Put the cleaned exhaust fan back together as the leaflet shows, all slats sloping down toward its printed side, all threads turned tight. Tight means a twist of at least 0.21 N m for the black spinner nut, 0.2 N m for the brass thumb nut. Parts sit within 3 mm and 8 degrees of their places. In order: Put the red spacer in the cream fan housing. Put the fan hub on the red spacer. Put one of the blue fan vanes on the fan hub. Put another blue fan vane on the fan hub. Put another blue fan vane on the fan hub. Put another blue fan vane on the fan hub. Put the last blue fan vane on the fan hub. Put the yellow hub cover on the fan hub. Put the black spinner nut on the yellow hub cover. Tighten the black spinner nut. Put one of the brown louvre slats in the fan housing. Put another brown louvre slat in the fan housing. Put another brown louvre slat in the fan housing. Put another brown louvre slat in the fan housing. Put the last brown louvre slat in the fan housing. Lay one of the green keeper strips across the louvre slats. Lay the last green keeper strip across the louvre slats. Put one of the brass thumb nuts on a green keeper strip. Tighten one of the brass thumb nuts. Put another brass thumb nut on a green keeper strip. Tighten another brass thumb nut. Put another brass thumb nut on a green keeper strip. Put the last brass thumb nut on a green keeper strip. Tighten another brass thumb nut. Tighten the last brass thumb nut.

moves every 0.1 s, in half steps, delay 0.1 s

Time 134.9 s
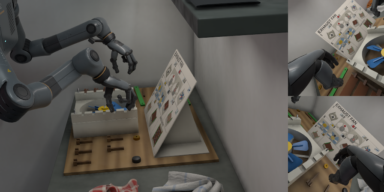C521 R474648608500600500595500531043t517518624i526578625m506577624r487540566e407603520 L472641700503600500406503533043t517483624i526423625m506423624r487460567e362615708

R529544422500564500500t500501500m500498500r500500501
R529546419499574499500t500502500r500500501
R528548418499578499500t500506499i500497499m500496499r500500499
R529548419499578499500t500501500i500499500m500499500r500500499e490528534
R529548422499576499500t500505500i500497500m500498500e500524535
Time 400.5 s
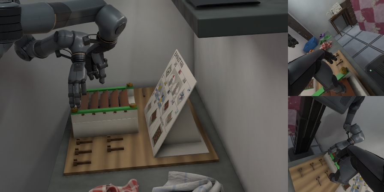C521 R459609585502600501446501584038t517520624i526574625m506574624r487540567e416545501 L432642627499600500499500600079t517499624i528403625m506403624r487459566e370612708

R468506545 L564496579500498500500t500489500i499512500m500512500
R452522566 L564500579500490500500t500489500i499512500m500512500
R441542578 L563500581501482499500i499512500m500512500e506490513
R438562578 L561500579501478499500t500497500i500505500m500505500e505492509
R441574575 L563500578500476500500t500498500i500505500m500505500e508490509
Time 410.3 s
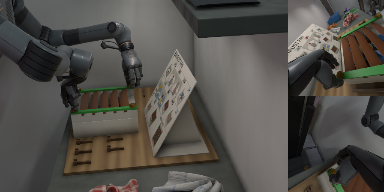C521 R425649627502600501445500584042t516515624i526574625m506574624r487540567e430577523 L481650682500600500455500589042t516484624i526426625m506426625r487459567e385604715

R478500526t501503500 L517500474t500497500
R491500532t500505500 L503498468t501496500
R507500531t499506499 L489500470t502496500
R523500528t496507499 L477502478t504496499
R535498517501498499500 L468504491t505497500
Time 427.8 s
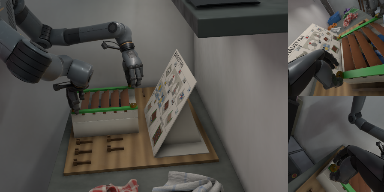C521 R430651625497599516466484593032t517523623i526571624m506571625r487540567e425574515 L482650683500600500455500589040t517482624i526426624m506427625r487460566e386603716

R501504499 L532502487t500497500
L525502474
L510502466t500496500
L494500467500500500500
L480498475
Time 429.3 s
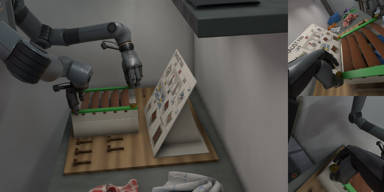C521 R430652625497599516466484593032t517523623i526571624m506571625r487540567e425575515 L480650683500600500455500589041t517483624i526426624m506426625r487460566e384603716

Lt500497500
hold
Lt501497500
Lt501497499
Lt501497499
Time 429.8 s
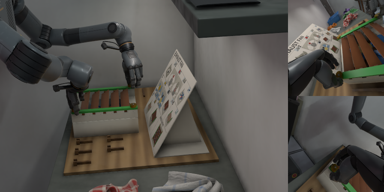C521 R430652625497599516466484593032t517523623i526571624m506571625r487540567e425575515 L481650683500600500455500589039t516482624i526426624m506426625r487460566e385603716

Lt501497499
R501500499 Lt501496500
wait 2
Lt501496500
hold
R500502500t500505500i500496500m500494500 L499498501496504498500t500499500i500504500m500504500
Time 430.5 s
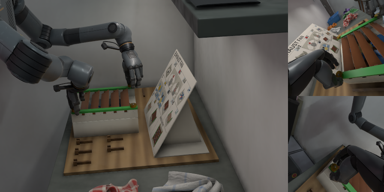C521 R430652625497599516466484593032t517523623i526571624m506571625r487540567e425574515 L481650683500600500455500589039t517481624i526426624m506426625r487460566e385603716

R500504500 L497496508487512495500
Ri500496500m500494500 L492498515482516492500i500504500
Rt500504500i500496500m500494500 L491502519482518492500t501489499i500503500m500503499r500500499
Ri500496500m500494500 L492506515486514494500t502478495i499508498m500508497r500500497
Rt500503500i500501500m500497499 L498508507t500499500i500501500m500501500r500500501
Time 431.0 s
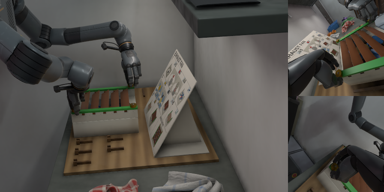C521 R430652625497599516466484593021t517528623i525567625m506564625r487540567e425575515 L479650685504599489466512593032t517479624i526430624m506431624r487460566e384603717

Rt501505498i500498499m500496498 L500508500t499504501m500498501r500500501
Rt502520493i499491497m500491495r500500498 L500506497t499509502i500497501r500500502
Rt503526490i499487496m500487494r500500497 L500504500500500500500t499503501
Rt503523491
Rt503521492i499487496r500500497
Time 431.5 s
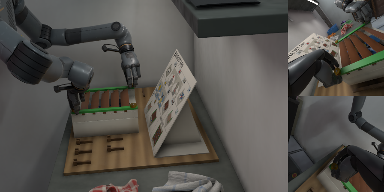C521 R430652625497599516466484593014t516533622i525566624m506560624r487540565e425575515 L479652686505599485469515594029t517476624i526431625m506431624r487460567e384603717

Rt504523492i499486496m500488495r500500497 Lt500499500
Rt505524490i499485495r500500497 Lt500493499i500505500m500505500
Rt505528488i499483494m500486493r500500497
Rt506531486i498482494m500485492r500500497 Lt500494500i500505500m500505500
Lt500497500i500499500m500505500
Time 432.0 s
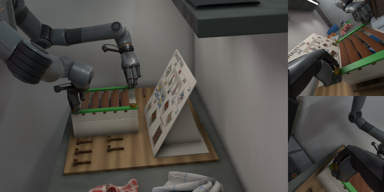C521 R430652625497599516466484593013t516533622i525565624m506560624r487540561e425575515 L479652686505599485468515594021t516472623i525433625m506435624r487460567e384603717

Rt507532486i498480493m500483492r500501498 Lt500501500i500502500m500501500
Lt502488496i499508497m500506497r500500499
Lt503477492i499514496m500511495r500500497
Rr500501499 Lt503476491i499514496m500512495
Li499514496m500512495r500500497
Lr500500497
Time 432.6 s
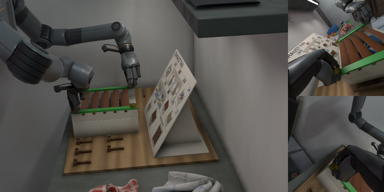C521 R430652625497599516466484593012t515533622i525565624m506559624r487542557e425575515 L479652686505599485469516594015t517468623i525435625m506437625r487460563e384603717

L500500500t503477491i499514495m500513494r500500497
Lt503476491i499515495r500500497
Lt503474490i499516495m500514494r500500497
Lt504472488i499517494m500515493
L500500500500508500500t504470487i499518494m500516492r500499498
Rt509532486r500501499 L500500500500524500500t505468485i498519493m500517491r500499498
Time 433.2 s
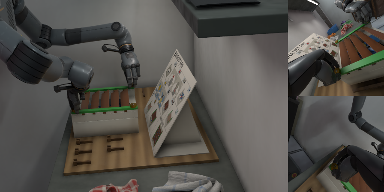C521 R430652625497599516466484593012t515533622i525565624m506559624r487542557e425575515 L479652686505599485469516594015t516468623i525436625m506437624r487460559e384603717

L500500500500534500500
L500498500501536501500m500517492r500499499
L500498500501534501500t505471487i499518493m500515493r500499499
L500500500500534500500t504478492i499514495m500511495r500499499
L500500500500532500500r500499499
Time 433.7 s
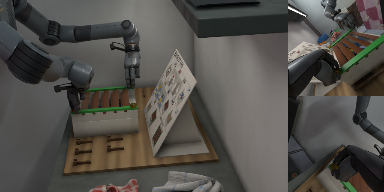C521 R430652625497599516466484593013t515533623i525565624m506559624r486543556e425575515 L479652686500599485499515599014t516467622i525436625m506438624r487458557e394599716

L500500500500532500500
L497500500500526500500
hold
hold
R497502500499516501500 L497498500t503481494i499511497m500509497
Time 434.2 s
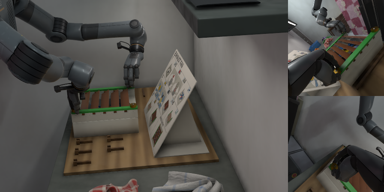C521 R430652625497599516466484593013t515533623i525565624m506559625r486543556e425575515 L479652686497599485520515597014t516468623i525436624m506438624r486457556e402596713

R497502500499530501500 L497496500t501494498i500504499m500503499
R497502500500534500500 L497492500t500501500i500499500m500499500
R497502500500534500500t511533485 L497488500501494501500t500501500i500499500
R497502500500534500500 L497486500508466500500t500501500i500498500m500498500
R500502500500536500500t514534484 L500488497516434499500t500501500i500497500m500498500
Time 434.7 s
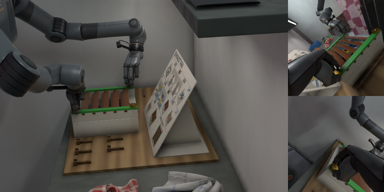C521 R430652625501599517493483598013t511532622i525563624m506560625r486543556e413584510 L479650686498599488509512599019t516470623i525434625m506436624r486457556e399597715

R500502500500538500500 L503492489518414499500t500506500i501494500m500494500r500501502
R501504501499534499500 L508496479518416502500t501509500i501492500m500492500r500501505
R503504500500524500500t518535484i499484494 L509502483510446502500t501508500i500495500m500493500r500502508
Rt520536483m500481490 L506508492503482500500
R504504499499506501500 L506508497r500501505
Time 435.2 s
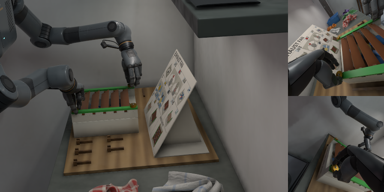C521 R429652625505598517514482597014t508531622i525561624m506562625r486543556e402592509 L480649683500600500455500589035t517479623i526427625m506428624r487459562e385602717

L506504497m500499500
R506504500 L517502498r500500502
Rt509536483 L530504497t499500501
L533504489r500500501
L528504477
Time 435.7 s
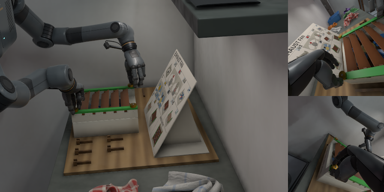C521 R429652625505599516514483598015t519530623i525561624m506562625r486543556e401593509 L484650682500600500455500589040t516483624i526427625m506426624r487460566e388602716

L513502469t501496500
L497500467t502496500
L483500472
Rt507536483i499485494 L473502482t503497499
L466502496t504499500
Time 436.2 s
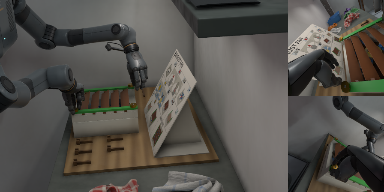C521 R429652625505599516514483598015t519530623i525561624m506562625r486543556e401593509 L485650675500600500456500590036t515479624i526427625m506426624r487460567e390603714

L468500510t501501500
L479500524t500503500
L490502534
L507502537t498506500
L518502532
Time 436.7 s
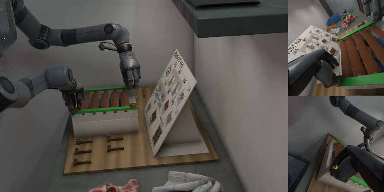C521 R429652625505598517514483597015t519530623i525562624m506563626r486543556e401593509 L478650679500600500456500590033t520476623i526427625m506426624r487460567e383603717

L517502522t495507501
hold
Rt507535484i499486494m500479489 Lt497503500
L503500500t499500500
Lt501498500
Lt502497500
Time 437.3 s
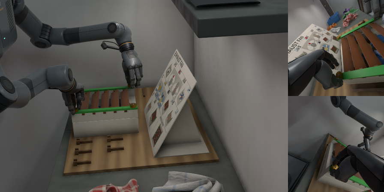C521 R429652625505599516514483597015t518530623i525561624m506563625r486543556e401593509 L480650683500600500456500590041t515484624i526427625m506426624r487460567e385602717

Rt503519494i499493498m500489495 L501500504496504498500t502494500i500504500m500505500
R507502499t500501500i500500501m500499500 L498498510487510495500i500502500m500502500
R507500499t500499500i500501500m500501500 L495500515483516494500t501492499i500503500m500502500r500500499
R506498500t501498500i500501500m500502500 L492500518482518492500t501492498i500504499m500503499r500500498
R506496500i500501499m500503500 L494502514485514495500t500493498i500505499m500504499r500500497
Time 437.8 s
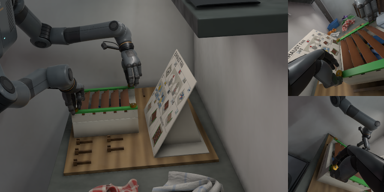C521 R429652625505599516515483597019t518528624i525564625m506563626r486543556e401593509 L480650685503600491464510593031t517477623i526430625m506429624r487460566e384602718

R504490499t500498499i500502499m500503500 L498506507t500494499i500504499m500504499
R500486503494486500500t499493500i501509500m500509500r500499504 L501508501499502499500t499501501i500499501m500500501r500500502
R497486508486458499500t498490499i501512500m500509499r500499505 L499510499t500493499i500503499m500503499r500500501
R497490514482440498500t499494500i501508500r500500506 L500510500t501484495i499508498m500508497r500499498
R498494515480434499500t499498500i500501500r500499506 Lt503471489i499515495m500515494r500500497
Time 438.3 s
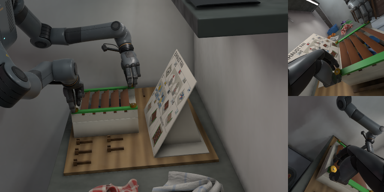C521 R429649626503599510496490599037t518520623i526574624m506573625r487542560e410588510 L479651686505599485469515594020t517470622i525434624m506434623r487460565e384602717

R497496511482446501500 Lt504470487i499516495m500513495r500500497
R497498506i500499501r500498504 Li499518495m500513496r500500497
R497500500499494501500m500499500r500499502 Lm500513495
R500502497 Lt505472488i498519494r500500497
Lr500499497
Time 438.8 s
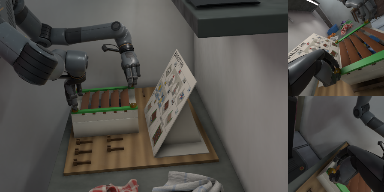C521 R428649628502600501466499594038t517519623i526574625m506574625r487540566e427577520 L479651686505599485469516594014t516467622i525435624m506437623r487459560e384602717

hold
L501502499500508500500
R500500500 L501502499500522500500r500499498
L501504499501530501500
L501504499500534503500
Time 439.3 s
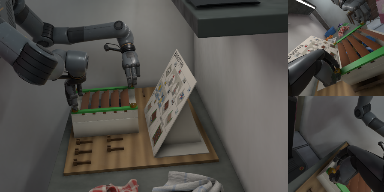C521 R428649628502600501466499594038t517519623i526574625m506574625r487540566e427577520 L479651686504599485479516596014t516468622i525435624m506439623r486458557e387602717

L500502497499536501500
L500502497500536500500
L500504497500534500500
L500504497501534501500t504470487m500510496
L499502499501528501500
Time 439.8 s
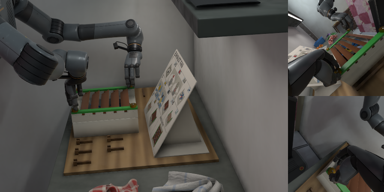C521 R429649628502600501466499594038t517519623i526574625m506573625r487540566e427577520 L480651686498599484510516598014t517468622i525435624m506440622r486457556e398597715

hold
L497504497500504500500
hold
hold
hold
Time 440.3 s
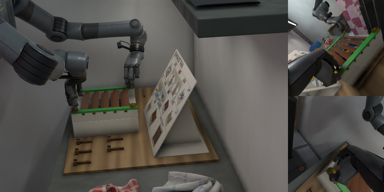C521 R429649628502600501466499594038t517519623i526574625m506574625r487540566e427577520 L480651686497599485519515597014t518468622i525435624m506440622r486457556e403595713

R500504500 Lt502477491i499514495m500507497
R500506500500502500500 L496502498t501492498i500505499m500502499
R499504501 Lt500501500i500499500m500499500
R494502503 L497500500500498500500t500501500i500499500m500499500
R483502505 L497496500500488500500t500501500i500498500m500498500
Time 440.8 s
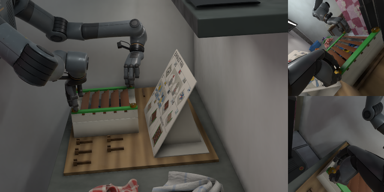C521 R429650628502600501467499595038t517519623i526574625m506573625r487540566e427578520 L480651686497599485519515597017t518470623i525434625m506439623r486457556e403595713

R471500507 L497492500500476500500t500501500i500498500m500498500
R468500515t501503501 L496492501500458500500t500504500i500496500m500495500r500501502
R476500527t501504500 L497494500500444500500i500498500m500496501r500501504
R491500535t500505500 L497500500499442499500t500503500
R508500533t499504500 L499504501499450499500i500501500m500498501r500501504
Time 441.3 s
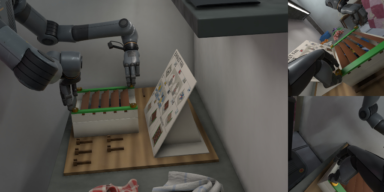C521 R423650632502600501467500595039t518518624i526574625m506573625r487540566e426582522 L479650685502599485485515598026t517474623i526430625m506434623r487458559e392599717

R524500527t499503500 L501508501500470500500r500501505
R532500514t499501500 L503510500t500500501m500498501r500501505
R533500497t500499500 L501508499r500500504
R529500484
R518500473t500498500 L499500499r500500502
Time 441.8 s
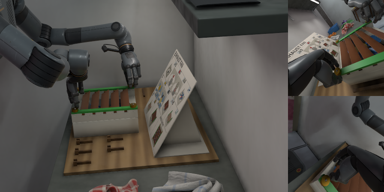C521 R429650636502600501467499594034t517523624i526574625m506573625r487540566e430582527 L479652686505599485467515593027t517475624i525431625m506431625r487459565e384603717

R506500468t500497500 Lt500497500i500503500m500503500
R490500468 L500500500t500495500i500505500m500505500
R477502472t501496500 Lm500505500
R468502486t502497500 Lt499496500i500501500m500505500
R465504500 Lt499500500m500505500
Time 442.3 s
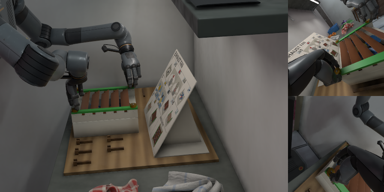C521 R428649628502600501467499594038t515520623i526574625m506573625r487540566e427579521 L479652685505599485467515593020t517472624i525435625m506436625r487460567e384603717

R468502515 Li500499500m500505500
R476500527 Lt501492498i500504499m500503498
R494502532t501502500 Lt502478493i499511497m500508496r500500497
R508500533t500503500 L500500500500502500500t503476492i499512497m500509495
R523498525 L500500500500514500500t503476491i499512496m500512494r500500497
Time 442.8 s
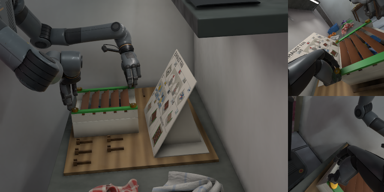C521 R423650634501600501467500595040t520517624i526574625m506573625r487540566e427583523 L479652685505599486467515593016t517470623i525436624m506438625r487460565e384603717

R532500514t497503500 L501500499500528500500t503475491i499512496m500513494r500500497
R534500499t498501500 L501500499500534500500r500500497
R532500485 L501500499500534500500i499513496r500500497
R520500471t499498500 L500500497500534500500t500472489i499515495m500513494r500500497
R506500468 L499500499500536500500t500469487i499517494m500514493
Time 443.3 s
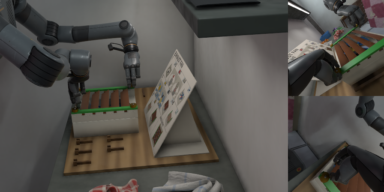C521 R431650634502600501467499594036t517521623i526574625m506573625r487540566e430581526 L480652686501599485492516598015t520469623i525435625m506440624r487460561e392600717

R490500468 L499500499500536500500t500466484i498519493m500515492r500499497
R480500472501500501500t501502501i500496500m500497500 L496502498500534503500
R483498478508500503500t502504500m500498500 L494500497501520501500t505468485i498520492m500513493
R494498484515500505500t502507499i500496499m500497499r500500499 L493500498500508500500r500499499
R501500486520500507500t502509499i500496499m500497499r500500498
